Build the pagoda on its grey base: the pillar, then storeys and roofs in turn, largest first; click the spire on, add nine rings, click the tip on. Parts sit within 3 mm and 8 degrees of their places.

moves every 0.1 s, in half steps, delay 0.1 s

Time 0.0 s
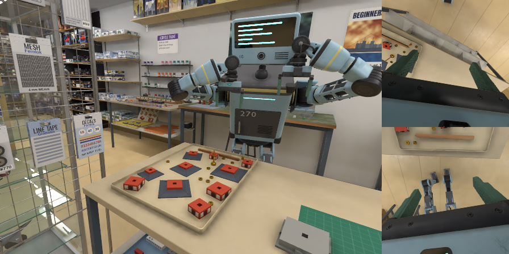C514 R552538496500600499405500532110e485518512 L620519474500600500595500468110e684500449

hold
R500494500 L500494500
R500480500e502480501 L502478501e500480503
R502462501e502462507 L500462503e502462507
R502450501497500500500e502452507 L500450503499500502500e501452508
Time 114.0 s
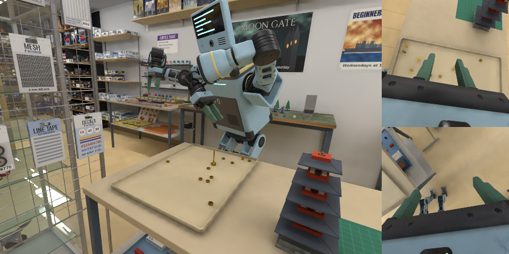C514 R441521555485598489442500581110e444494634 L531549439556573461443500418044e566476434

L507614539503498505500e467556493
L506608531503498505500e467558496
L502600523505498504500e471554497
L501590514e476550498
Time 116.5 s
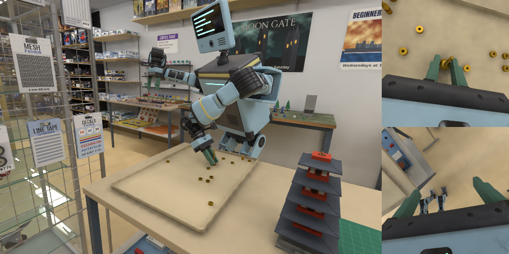C514 R441521555485598489442500581110e444495634 L532594447553577464445500417023e554505432

L502458491
L511440468
L521432442
L530434419e570450474
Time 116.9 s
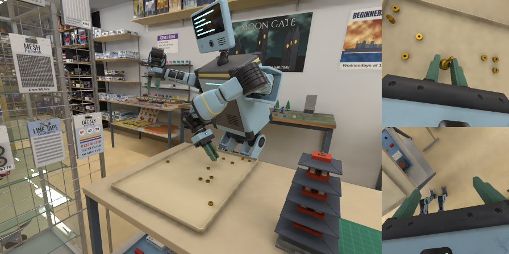C514 R441521555485598489442500581110e444495634 L533584442553577464444500417023e563497429

L536438403
L535438397
L535440397500502500500
L536440395e574474491
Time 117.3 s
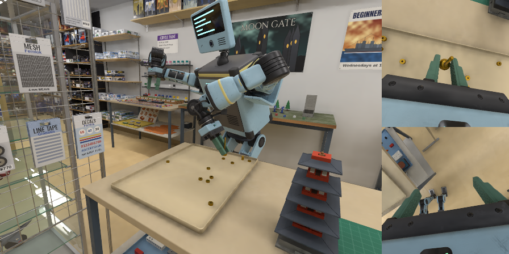C514 R441521555485598489442500581110e444495634 L541570421553577465445500417023e580490425

L536440395498502499500e562476497
L535438397e559498494
L537440398
L538442397
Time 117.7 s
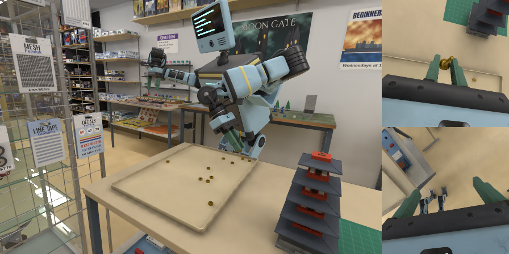C514 R441521555485598489442500581110e444494634 L549556398553577464444501417023e594488424

L535440397
L535438397500502500500e526502500
L535440397
L536440395497502500500
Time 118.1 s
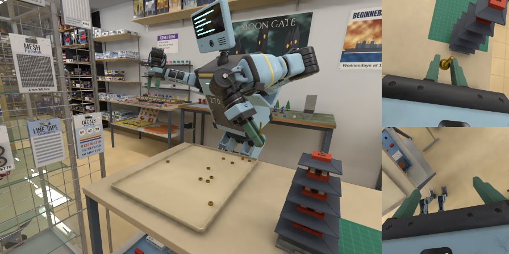C514 R441521555485598489442500581110e444494634 L557543375553577465443501418023e599488424

L535440397
L534452401
L534468411498502499500
L529494436
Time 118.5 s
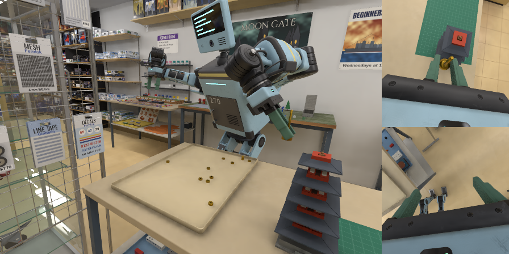C514 R441521555485598489442500581110e444494634 L565532354552577464443501418023e594488424

L522516461
L510516482
L502506494
hold
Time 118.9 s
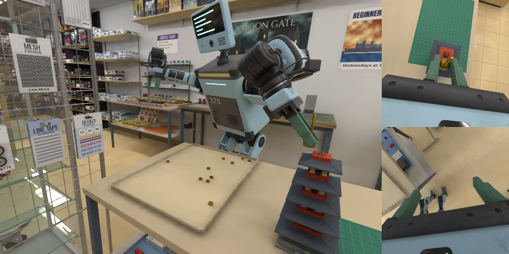C514 R441521555485598489442500581110e444494634 L569534346553577463442500418023e593490423

hold
hold
L508500494
L519500487
L525500482
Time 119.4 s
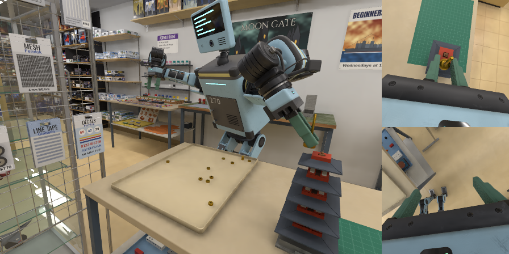C514 R441521555485598489442500581110e444494634 L570534345552577463442500418023e594490423

L522500482
L513504490
L504506495
hold
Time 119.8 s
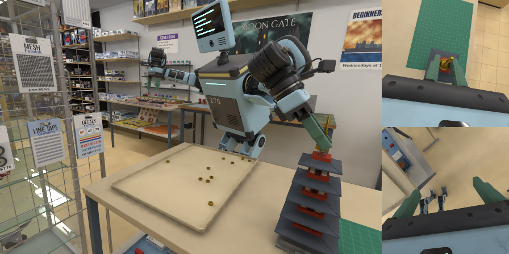C514 R441521555485598489442500581110e444494634 L574534342552577463442500418023e594491423

hold
hold
L502500501
hold
L503502500
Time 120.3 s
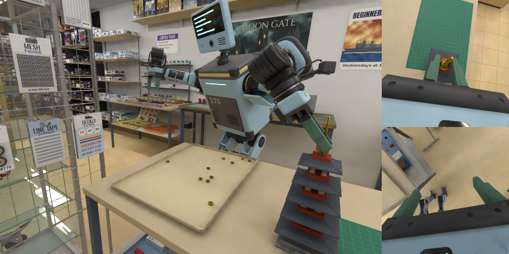C514 R441521555485598489442500581110e444494634 L574534342552577463442500418023e594491423

hold
L502504501
L500506500
L500506500
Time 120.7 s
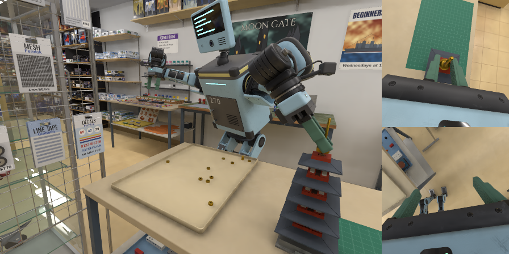C514 R441521555485598489442500581110e444494634 L575535342552577463442500418023e594491423

L500508500
L500508500e504512498
L500508500e506512499
L500500500e500494503
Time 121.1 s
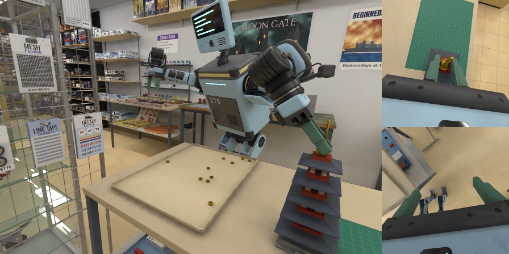C514 R441521556485598489442500581110e444494634 L574536342552577463442500418023e595493422

L501500498
hold
hold
hold
hold
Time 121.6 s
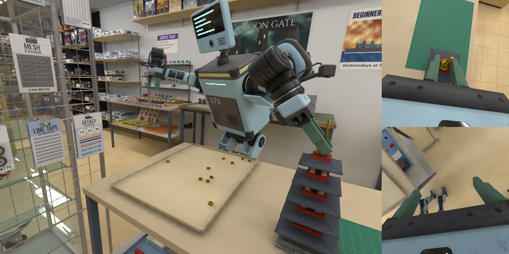C514 R441521555485598489442500581110e444494634 L575536342552577463442500418023e594492423

L500504500
L503508500
L503512500e508512499
L504516498e507514498
L504520498e506510499
L503524497e503510500
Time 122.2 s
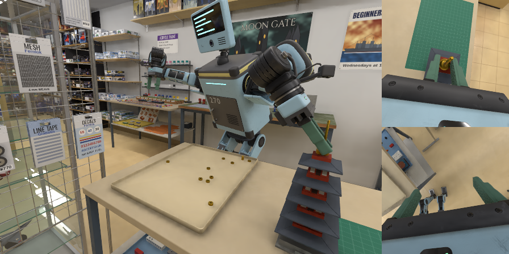C514 R441521556485598489442500581110e444494634 L575536342553576462442500418023e595493422

Le504510498
hold
L503516497
L503510497
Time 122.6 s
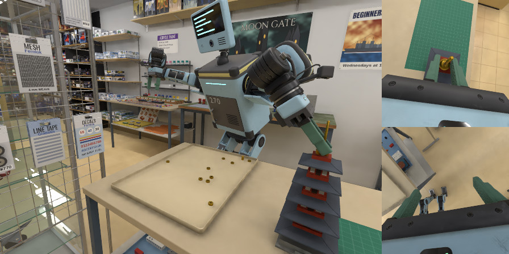C514 R441521556485598489442500581110e444494634 L575537342553576462442499418023e595493422

L500506497
L501502498
L500502500
hold
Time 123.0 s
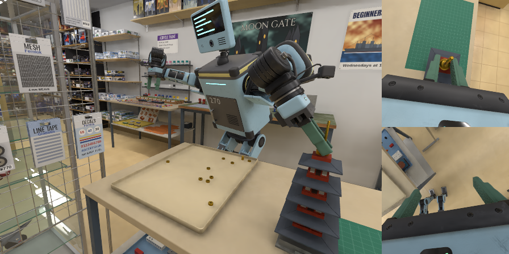C514 R441521555485598489442500581110e444494634 L575536342553577463442500418023e595493422

hold
L500502500500502500511
hold
hold
hold
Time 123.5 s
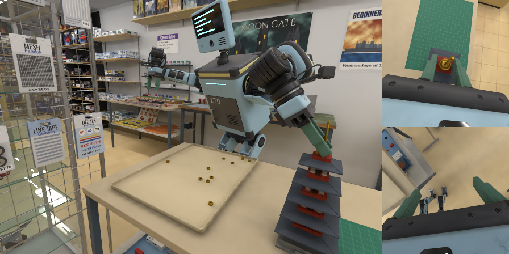C514 R441521555485598489442500581110e444494634 L575537342552577462442500419034e596493422

L492492504
L480480512
L461484525
L444506537500504500500
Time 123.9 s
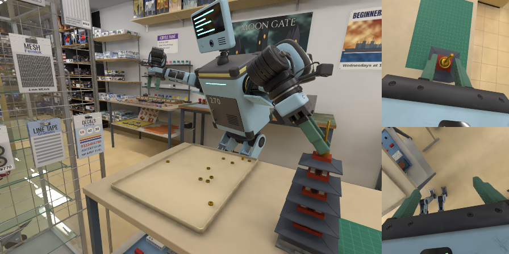C514 R441521555485598489442500581110e444494634 L572534344552577462442500419034e595492423

L435532542500508500500
L433552541500508500500
L433562541500508500500
L433566541500508500500e470516502
